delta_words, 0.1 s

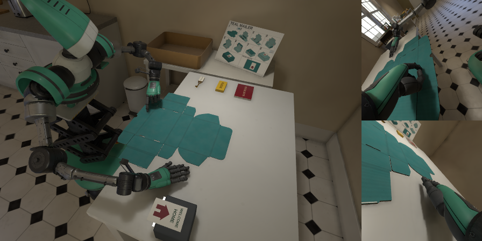R -56 760 415, 25 96 14, 83 -29 47, 29, tips 55 104 74, 26 141 100, 4 154 101, -17 145 98, -40 123 85. L -165 714 887, 0 100 -7, 8 7 99, 0, tips 33 -78 94, 28 -109 121, 5 -40 64, -10 -38 59, -22 -37 54. Base. Camera 1476, 0 69 72, 100 -1 0

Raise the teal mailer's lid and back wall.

R up 1 tipaway 0 close 1t501500500i500503496m501500501r500500500 L down 10 tipaway 0t500500500i500500500m500500501r500501500l500501500 B500500500
